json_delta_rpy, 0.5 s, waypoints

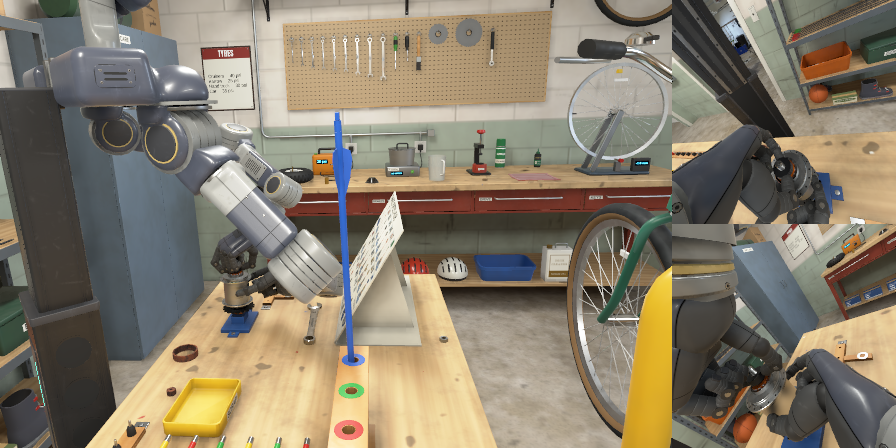R 263 -21 958, -80 52 -29, 54 84 0, 34, tips 15 14 124, 15 80 125, 6 45 63, -10 43 56, -22 42 51. L 252 -14 993, 5 20 -98, 97 -24 0, 11, tips 18 -28 106, 18 -64 107, 7 -44 64, -10 -41 57, -22 -41 52. Base. Camera -221 -1005 1393, 60 76 -26, 78 -63 -3

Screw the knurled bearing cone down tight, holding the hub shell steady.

{"right": {"position": {"x": -0.7, "y": 0.4, "z": -0.4}, "grip": 0.19, "thumb": {"thumb_x": 1.4, "thumb_y": 28.9, "thumb_z": -6.0}, "index": {"index_x": 3.4, "index_y": -29.6, "index_z": -6.9}, "middle": {"middle_x": 0.0, "middle_y": 0.1, "middle_z": 0.0}, "ring": {"ring_x": -0.4, "ring_y": -0.4, "ring_z": -0.5}, "little": {"little_x": 0.4, "little_y": 0.0, "little_z": 0.0}}, "left": {"position": {"x": -0.3, "y": 0.0, "z": -0.5}, "rotation": {"roll": 0.2, "pitch": 0.1, "yaw": -59.2}, "grip": 0.00, "thumb": {"thumb_x": -0.5, "thumb_y": -7.0, "thumb_z": -3.5}, "index": {"index_x": 1.8, "index_y": 10.4, "index_z": -4.3}, "middle": {"middle_x": 0.0, "middle_y": -1.0, "middle_z": -1.6}, "ring": {"ring_x": -1.0, "ring_y": -0.9, "ring_z": -0.6}, "little": {"little_x": 0.0, "little_y": -0.9, "little_z": -0.7}}, "base": {"forward": -0.1, "left": -0.1, "turn_left": 0.0}}
